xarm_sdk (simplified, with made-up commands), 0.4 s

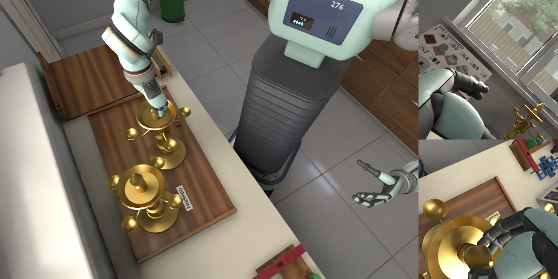R 543 -253 314, -13 -45 -88, 26 84 -47, 23, tips 11 21 104, 20 57 105, 5 56 105. L 415 291 249, 17 -98 9, -98 -18 -9, 81, tips 13 10 103, 18 -89 104, 3 -89 105. Camera 807 71 829, -43 -24 -87, -53 85 2
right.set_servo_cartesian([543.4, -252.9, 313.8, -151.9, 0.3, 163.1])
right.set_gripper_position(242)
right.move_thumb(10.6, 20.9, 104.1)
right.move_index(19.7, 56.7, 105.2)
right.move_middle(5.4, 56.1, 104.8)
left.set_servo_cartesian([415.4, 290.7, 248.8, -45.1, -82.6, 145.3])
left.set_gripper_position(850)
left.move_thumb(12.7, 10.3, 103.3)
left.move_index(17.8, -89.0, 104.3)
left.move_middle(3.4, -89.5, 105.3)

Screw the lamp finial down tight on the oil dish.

right.set_servo_cartesian([543.6, -252.7, 315.0, -152.2, 0.4, 113.8])
right.set_gripper_position(86)
right.move_thumb(16.8, 34.8, 101.1)
right.move_index(19.4, 49.7, 103.9)
right.move_middle(5.4, 52.2, 103.5)
left.set_servo_cartesian([414.8, 291.2, 248.9, -45.1, -82.5, 145.3])
